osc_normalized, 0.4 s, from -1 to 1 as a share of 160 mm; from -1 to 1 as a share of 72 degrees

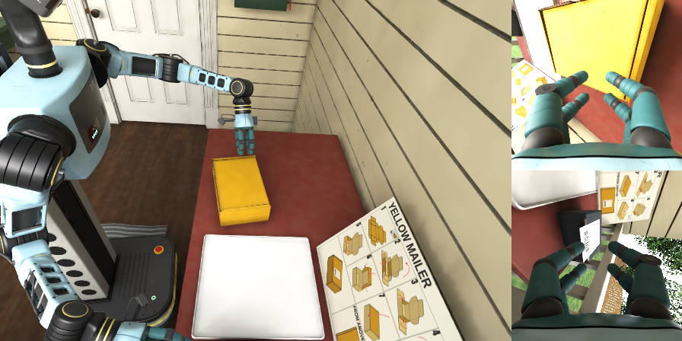R 339 -524 903, 91 -26 -33, 32 -9 94, 31, tips 18 -24 131, 19 23 131, -19 24 131, -19 -23 131. L 545 89 919, 3 -57 -82, -5 82 -57, 23, tips 18 20 131, 19 -19 131, -19 -19 131, -19 19 131. Base. Camera 419 -695 1594, 15 70 -69, 99 -14 8

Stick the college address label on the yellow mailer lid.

[0.147, -0.066, -0.216, -0.036, -0.109, 0.001, 0.66, 0.000, 0.021, -0.003, 0.000, -0.028, -0.006, 0.000, -0.037, -0.007, 0.000, 0.035, -0.007, 0.000, 0.000, 0.000, 0.000, 0.000, 0.000, 0.59, 0.000, 0.000, 0.000, 0.000, 0.000, 0.000, 0.000, 0.000, 0.000, 0.000, 0.000, 0.000, 0.000, 0.000, 0.000]
